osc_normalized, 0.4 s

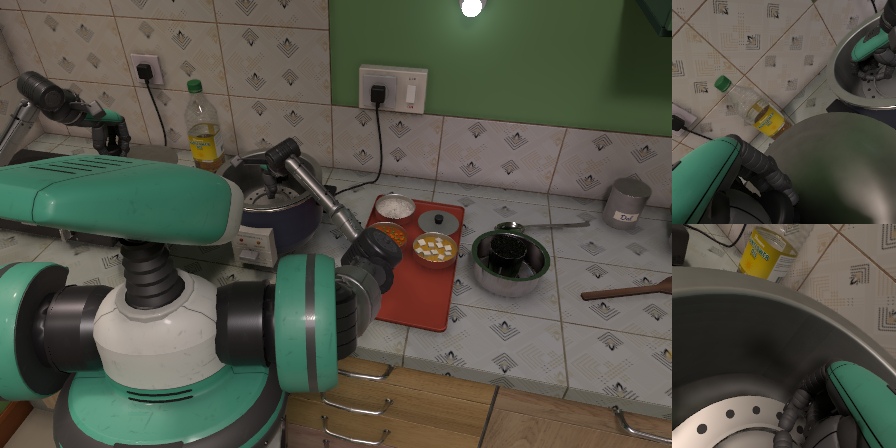R 659 -71 91, 4 10 -99, 97 24 6, 0, tips 18 38 106, 19 51 108, 7 45 63, -10 43 56, -22 42 51. L 525 229 301, 2 3 -100, -91 41 -1, 15, tips 14 -29 124, 21 -58 125, 5 -60 125, -13 -56 122, -27 -57 110. Base. Camera -441 -245 879, 78 0 -63, -2 -100 -2

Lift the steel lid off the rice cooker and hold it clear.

[0.003, 0.004, -0.114, 0.013, -0.012, 0.000, 0.99, -0.008, -0.085, 0.063, -0.019, 0.077, 0.070, 0.000, 0.000, 0.000, 0.000, 0.000, 0.000, 0.000, 0.000, 0.000, 0.000, 0.000, 0.000, 0.000, 0.000, 0.000, 1.00, 0.000, 0.000, 0.000, 0.000, 0.000, 0.000, 0.000, 0.000, 0.000, 0.000, 0.000, 0.000, 0.000, 0.000, 0.000, 0.000, 0.000, 0.000]
